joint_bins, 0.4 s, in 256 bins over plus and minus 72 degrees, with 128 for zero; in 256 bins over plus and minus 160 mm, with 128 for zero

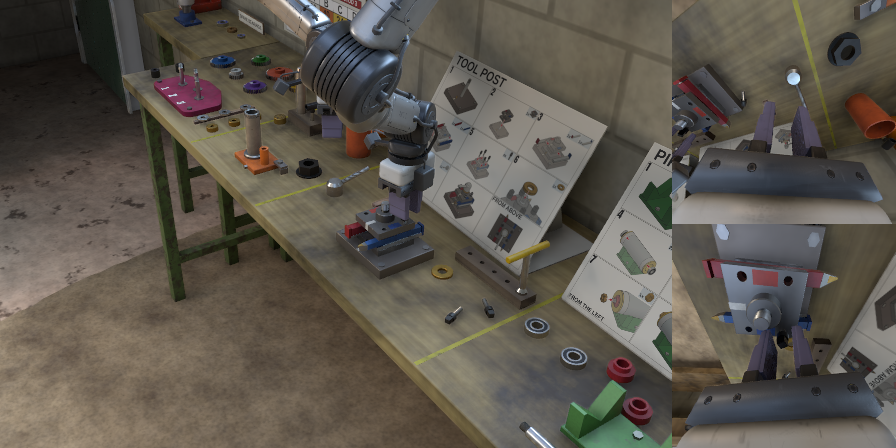R joints -44 -7 -27 97 -26 -60 108, 31 -30 104, 0 0 -100, 98 20 0, 22. L joints -13 50 -74 119 0 -68 42, 39 214 164, 0 0 -100, 61 79 0, 24. Torso joints 710. Base. Camera -717 -904 818, 47 69 -55, 82 -57 -1

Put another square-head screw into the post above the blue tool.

124 129 125 139 127 121 126 60 128 128 128 128 128 128 128 64 128 128 128 128
